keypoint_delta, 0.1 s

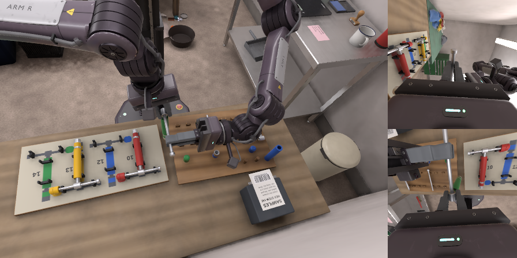R -27 500 320, 23 97 5, -95 24 -22, 17. L -4 497 235, -97 0 -23, 0 -100 1, 7. Base. Camera 1522, 10 87 48, 99 -11 0

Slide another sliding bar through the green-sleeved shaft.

R500500500484503497516495504 L496499520499507500499493500 B500500500
